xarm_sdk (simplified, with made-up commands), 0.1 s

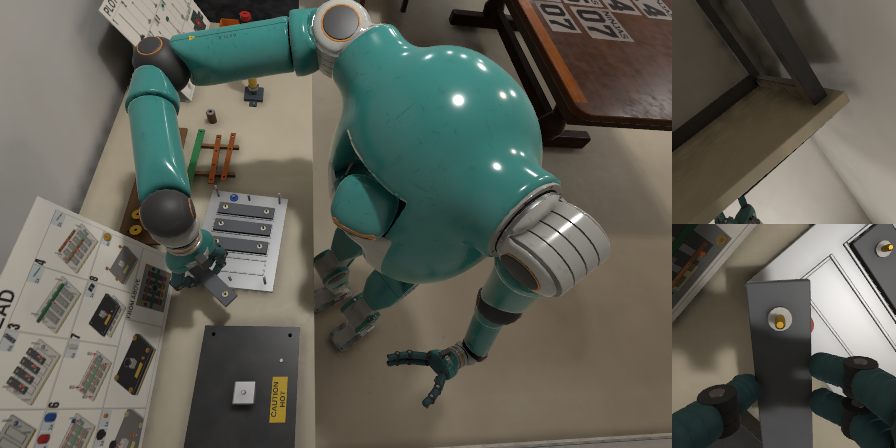R 426 -88 862, 1 1 -100, -95 -31 -1, 27, tips 0 -22 145, 12 22 146, -12 22 147. L 102 322 610, 97 -19 14, 7 81 58, 126, tips 0 75 145, 12 -74 147, -12 -74 147. Base. Camera 400 229 1544, -35 -36 -86, -84 53 12
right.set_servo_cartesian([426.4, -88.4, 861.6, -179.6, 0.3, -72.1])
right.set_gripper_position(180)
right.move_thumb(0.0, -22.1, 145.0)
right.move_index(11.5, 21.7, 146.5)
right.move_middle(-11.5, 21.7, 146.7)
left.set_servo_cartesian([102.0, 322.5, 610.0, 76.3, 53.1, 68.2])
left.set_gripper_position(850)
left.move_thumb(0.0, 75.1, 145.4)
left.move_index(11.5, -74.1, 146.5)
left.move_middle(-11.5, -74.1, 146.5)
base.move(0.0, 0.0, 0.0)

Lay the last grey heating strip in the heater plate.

right.set_servo_cartesian([394.5, -106.6, 852.6, -180.3, 0.1, -55.1])
right.set_gripper_position(83)
right.move_thumb(0.0, -7.3, 140.2)
right.move_index(11.5, 10.4, 142.6)
right.move_middle(-11.5, 10.1, 143.4)
left.set_servo_cartesian([101.9, 322.5, 609.9, 76.4, 53.1, 68.2])
base.move(-0.1, -0.2, 0.0)
